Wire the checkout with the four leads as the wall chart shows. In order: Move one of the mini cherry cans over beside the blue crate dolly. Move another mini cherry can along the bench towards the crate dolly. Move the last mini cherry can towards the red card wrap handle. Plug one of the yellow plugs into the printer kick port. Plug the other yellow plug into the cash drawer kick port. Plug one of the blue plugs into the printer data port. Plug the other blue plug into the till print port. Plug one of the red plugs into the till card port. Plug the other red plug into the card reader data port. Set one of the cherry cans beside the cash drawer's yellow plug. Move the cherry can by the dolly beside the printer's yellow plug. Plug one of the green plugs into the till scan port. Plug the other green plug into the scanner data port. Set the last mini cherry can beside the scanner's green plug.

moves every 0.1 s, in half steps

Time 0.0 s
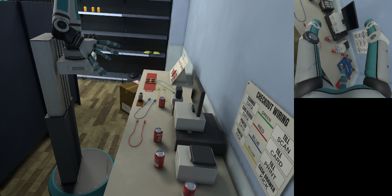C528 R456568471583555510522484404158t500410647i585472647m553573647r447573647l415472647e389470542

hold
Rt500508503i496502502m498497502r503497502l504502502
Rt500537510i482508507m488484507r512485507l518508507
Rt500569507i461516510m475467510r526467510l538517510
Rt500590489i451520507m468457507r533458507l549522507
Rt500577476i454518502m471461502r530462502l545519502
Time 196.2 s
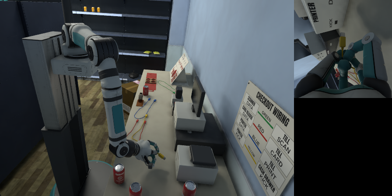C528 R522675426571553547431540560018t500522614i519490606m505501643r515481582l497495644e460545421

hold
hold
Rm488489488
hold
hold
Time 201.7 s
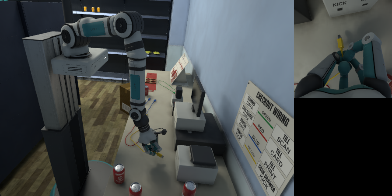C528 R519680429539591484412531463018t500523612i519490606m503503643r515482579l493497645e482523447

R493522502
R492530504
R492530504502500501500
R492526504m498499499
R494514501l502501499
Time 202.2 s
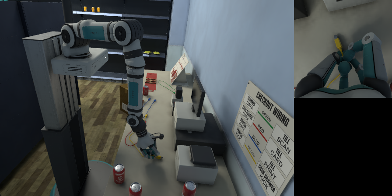C528 R518687430542590487413536465018t500523611i519490606m504504644r515483579l492497645e482530444

hold
hold
Rr500500502l502501499
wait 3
R498498499l502501499
hold
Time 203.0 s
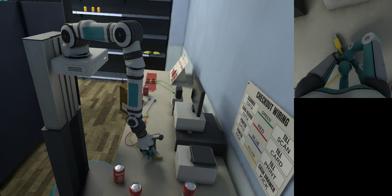C528 R518688429542590487413535465018t500523611i519490606m504504644r515483579l492497646e482531444

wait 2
Rm500501500l499500500
Rr500500502
hold
Rm500501500l499500500
hold
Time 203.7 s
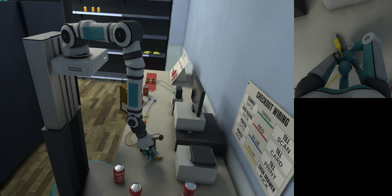C528 R518688429542590487413535465019t500523611i519490606m504505644r515483579l490497646e482531444

hold
hold
Rl499500500
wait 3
R499494502m505507501r497501515l492497500
R499488502
R499486502m505507501l492497500
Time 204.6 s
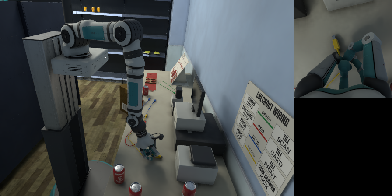C528 R518687429542590487413536465024t500523612i519490606m508510645r515482582l483495646e482530444

R497488500m505507500l492497500
R497490500m505507500l492497499
Rm505507500l491497500
Rm506509501l489496501
Rm507510502l488496501
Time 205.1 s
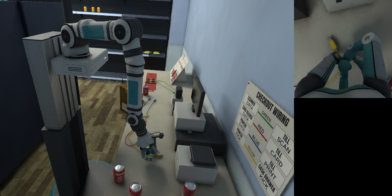C528 R518685429542590487413535465031t500523612i519490606m514519645r515482581l472491646e481528444

Rm508510502l491497501
Rm507509501
R499496502
R499486502498494499500
R496478502500488497500
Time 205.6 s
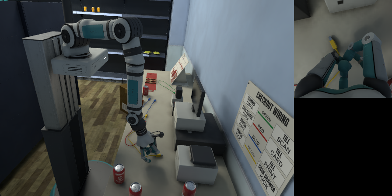C528 R518683430543589488415536462041t500522613i519490606m523531646r515481581l464488647e481527444

R495486503499484494500
R493498505499480494500
R496502505499478494500
R497502503501478493500
R495504503501478493500
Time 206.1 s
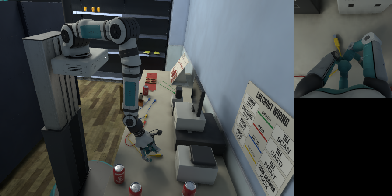C528 R517683431549587496425540447041t500522614i519490606m523531646r515481580l464488647e478527440

R493504505501478493500
R495502503499478492500
R496502505500478490500
R496504505500480490500
R496504505502480491500
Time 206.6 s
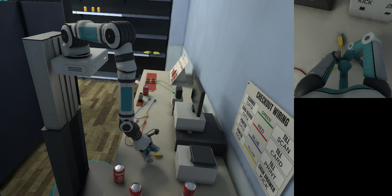C528 R517684432556583507441545433041t500522614i519490606m523531646r515481581l464488647e475531435

R497502503501482493500
R496500502499486494500
hold
hold
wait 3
Rr499500502
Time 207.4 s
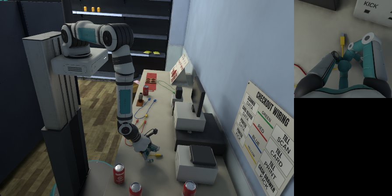C528 R516685433557581512448547429040t500522614i519490606m523531646r515481581l464488647e473533432

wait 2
Rm499500500r500500502l501500500
Rr500500502
Rm499499500r500500502l502501499
Rr500500502
Rm499498499
Rl502501499
hold
Rm499498499
Rl502500499
Rr500500502
Rm499499499l502500499
Rm499499499l502501499
R499500502m499499499
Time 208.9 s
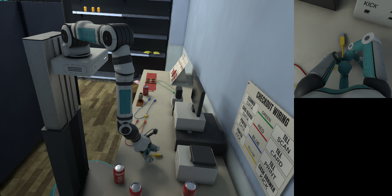C528 R516685433557581512448547429038t500523611i519490606m520528644r516481578l468489644e473533432

R507504504501500498500m499499499l502501499
R515508507m499499499
R518510507m499499499r500500502l502501499
R518510507m499498499
hold
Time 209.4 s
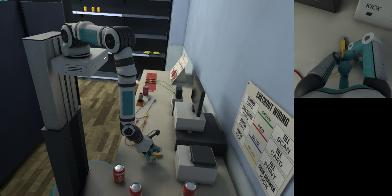C528 R520687434558581512448548429037t500523611i519490606m519526643r516481578l471491643e475536434

Rl502500499
Rm499499499
R499498502m499499499l502500499
Rm498498499l503501499
R502500501m498498499
R503502500m498498499
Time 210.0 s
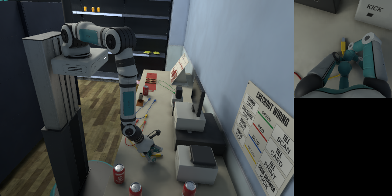C528 R521688434558581512448548429035t500524611i519490606m517524641r516481577l474491641e475536435

R504504501m498498499l503501499
R503504503m499498499
R503504503m499498499
R504504501m499498499l502501499
Rm499498499l502501499
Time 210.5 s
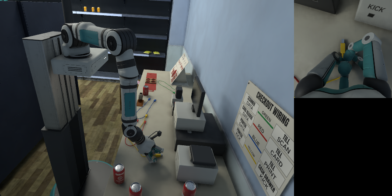C528 R522689434558581512448548429033t500524611i519490606m515521640r516481577l477492641e476538435

Rm498498499l502501499
Rm498498499l502501499
Rm498498499l503501499
Rm498496498r499500504l504501498
R499500502499500502500m498496498l504501498
Rm498496498l504501498
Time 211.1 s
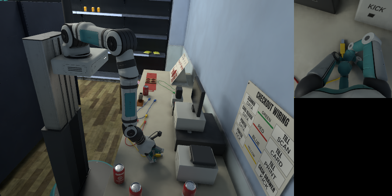C528 R522689434558581512448548429030t500523611i519490606m513517638r516481577l481494639e476538435

R499500502m497497498r499500504l504501497
R499502502m497497497l504501497
Rm497497498l504502497
R499500502m498497498l504501498
Rm498497499l503501498
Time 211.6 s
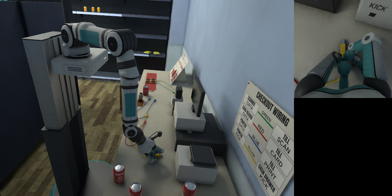C528 R523690434557581512448547429026t500523611i519490606m509512635r515481577l487496635e476538436

Rm498497499l503501498
Rm498497499l503501498
Rm498497498r499500504l503501499
Rm498497498l503501499
Rm498497497l503501499
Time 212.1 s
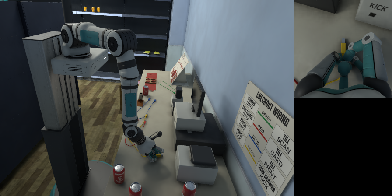C528 R523690434557581512448547429023t500523611i519490606m506509633r515481577l491497633e476538436

Rm498497497l503502498
hold
R497498500499500502500
R498488499495502506500
R501478496490504510500
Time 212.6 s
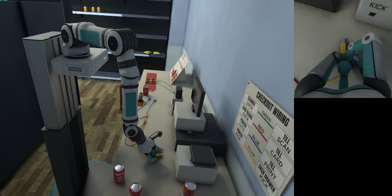C528 R522689434556582510446545429023t500523611i519490606m506508633r515481577l492497632e477537436

R502472494485504511500
R501474496484504510500
R504480495483504504500
R505486497481502498500
R507488495479500493500
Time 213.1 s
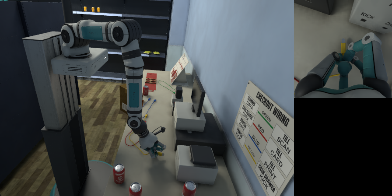C528 R524684432551586496442531425023t500523611i519490606m506508633r515481577l492497632e480529442

R505490497478498495500
R505490497476498498500
R505490497473498498500
R505490497472496500500
R505492497471496504500
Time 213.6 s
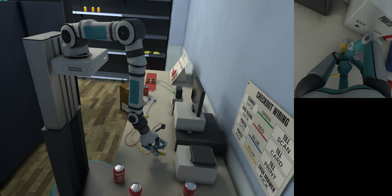C528 R526682430554582480444516419022t500523611i519490606m506508633r515481578l492497632e485529449

R507492495469496506500
R508490496469496506500
R507490498469498506500
R507490498470498509500
R505492497471498510500
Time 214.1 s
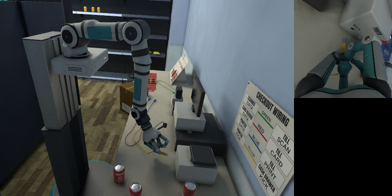C528 R528679429549576457447487416022t500523611i519490606m506508633r515481577l492497632e490531459

R505492497474498510500
R503492497480498509500
R501494498485500506500
R500498500492500504500
hold
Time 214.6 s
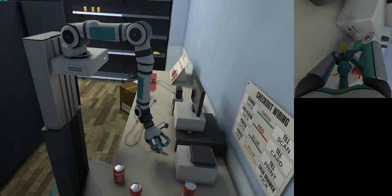C528 R529678428545571445450469419022t500523612i519490606m506508633r515481577l492497632e493532465

R498498499
hold
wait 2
R501498498490498500500
R504500495482496500500
R507500495476494501500
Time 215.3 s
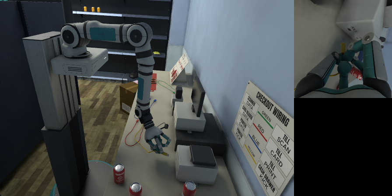C528 R530678427546567441451464421022t500523611i519490606m506508633r515481577l492497632e493535466

R507500495472492500500
R507500495470492501500
R505500494470494501500
R508500494473496501500
R505502494476496501500
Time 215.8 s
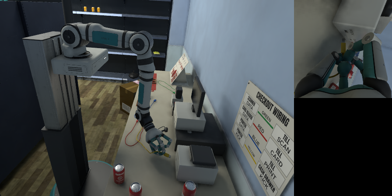C528 R532678425549551429457443430022t500523612i519490606m506508633r515481577l492497632e495545471

R505502497479494501500
R503500497480494502500
R504500495482496500500
R504500495482496500500
R505502497482494500500
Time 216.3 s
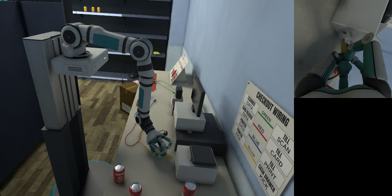C528 R534678424551537423460431440023t500523612i519490606m506508633r515481577l492497632e495553474

R505500497482494500500
R503500497482496500500
R503500497483496499500
R503502497486498499500
R503500497489498501500
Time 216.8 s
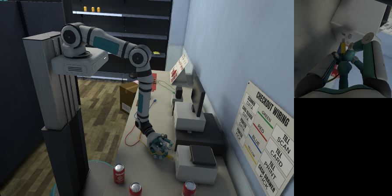C528 R535679423554525420463422451023t500523611i519490606m506508633r515481577l492497632e494562475

hold
R498500499497500500500
hold
R497498500
hold
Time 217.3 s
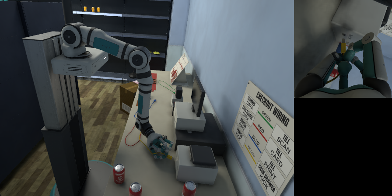C528 R536679423554522419463420453023t500523611i519490606m506508633r515481577l492497632e494563475

hold
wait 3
R497500497
hold
hold
hold
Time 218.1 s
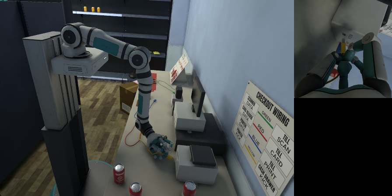C528 R536679423554522419463420453023t500523612i519490606m506508633r515481577l492497632e494563475

R503502500500498497500
R506506502497498495500
R507506501495500496500
R506504499495498496500
R506502499
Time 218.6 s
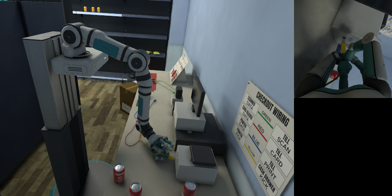C528 R538680423556518419461420455023t500523611i519490606m506508633r515481577l492497632e493567476

R504500498
R506498499
R504498498
R503500500
R501498498
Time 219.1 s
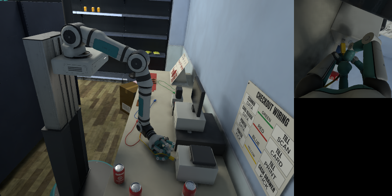C528 R539680423556518419461420455023t500523611i519490606m506508633r515481577l492497632e493568476

R501498498l501501499
hold
hold
hold
R496498499
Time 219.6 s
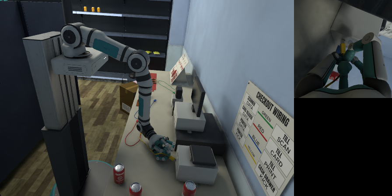C528 R539680423556518420461420455022t500523611i519490606m506508632r515481577l492497632e493568476

R490496500l501500500
R487496500
R487496503
R492496504
R496496505
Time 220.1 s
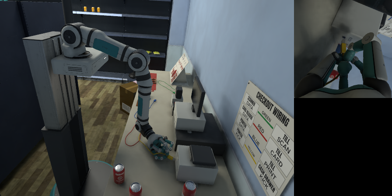C528 R537680424557518420461420455022t500523611i519490606m506508632r515481577l492497632e493567476

hold
hold
hold
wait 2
R500500500497498503500
R502500501493496505500
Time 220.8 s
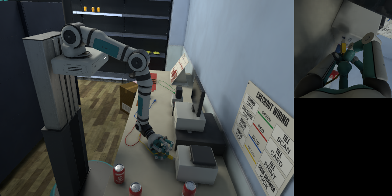C528 R537680424557518420462419455022t500523611i519490606m506508632r515481577l492497632e493567476

R503500500493496505500
R504500498495498503500
R503500500
R502500501499500502500
R500498500
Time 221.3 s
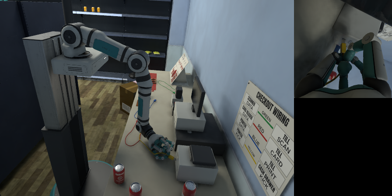C528 R539680424558517420466416458022t500523611i519490606m506508632r515481577l492497632e493568477

hold
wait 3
R499498502
hold
R499498502
hold
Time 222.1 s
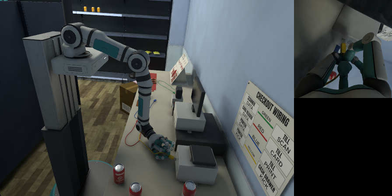C528 R539680425558517420466416458022t500523611i519490606m506508632r515481577l492497632e493568477

R500498500
R503500500
hold
R501498498
hold
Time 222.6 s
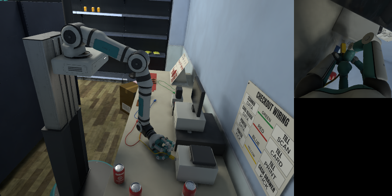C528 R540680425557517420466416458022t500523611i519490606m506508633r515481577l492497632e493568477

hold
hold
R497500500500500503500
R497502500502500504500
R497502500502500504500
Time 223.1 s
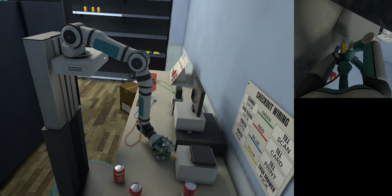C528 R540680425557518420467416457022t500523611i519490606m506508632r515481577l492497632e493568477

R498502499502500507500
R498500499502500507500
R498500499502500504500
R498502499502500504500
R500502500502500507500
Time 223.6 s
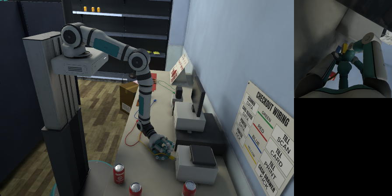C528 R539681425556523420472415456022t500523611i519490606m506508632r515481577l492496632e493566477

R500500500502500507500
R500500500502500504500m500499499
hold
R500500497
hold
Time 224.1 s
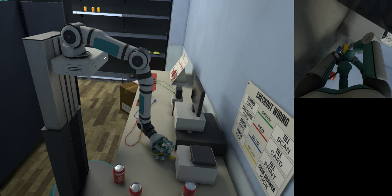C528 R539682425555525420474414455022t500523612i519490606m505509632r515481577l492497632e494565477

hold
hold
R500500497502496501500r499500504
R498500496502494501500
R498498493500494500500
R498498493r499500504
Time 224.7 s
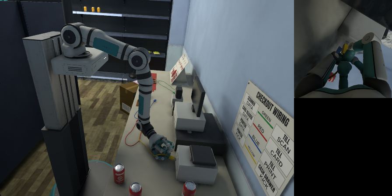C528 R539682424558526422476414454022t500523612i519490606m505509631r515481577l492496632e493565475

R499498494500496500500m500499500r499500504
R499500494500494500500
R501500493500494500500
R501500493500494500500
R501500493500494500500
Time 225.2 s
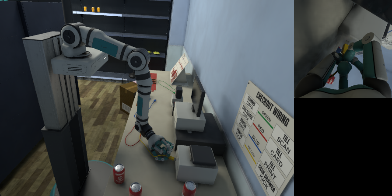C528 R539682423561525425479414453022t500523611i519490606m505509631r515481577l491496632e493565472

R501500493500494500500
R501500493500494500500r499500504
R501498493500494500500m501499500
hold
R503498497
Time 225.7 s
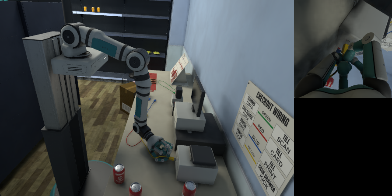C528 R539682422565526428481414452023t500523611i519490606m505509631r515481577l491496632e492564469

hold
hold
hold
R498496499
R494494498r499500504
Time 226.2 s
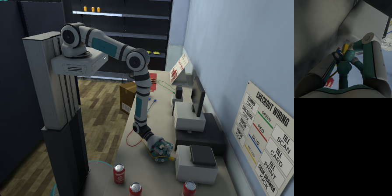C528 R539682422565526428481414452023t500523611i519490606m505509631r515481577l492496632e492564469

R488492498
R482490500
R476490501
R475494502
R477496502
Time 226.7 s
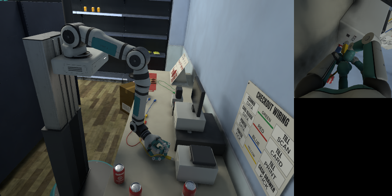C528 R534680423565526428481414452023t500523611i519490606m506509632r514481577l492496632e492562468

R479498501
hold
hold
hold
R495500503503504505500m501499500
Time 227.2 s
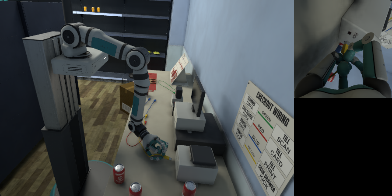C528 R532680423564526428481414452023t500523611i519490606m506509632r514481576l492496632e492562468

R492502506505508512500
R491502508509510518500
R491502508510512519500
R491502508512512517500
R491502508513514516500
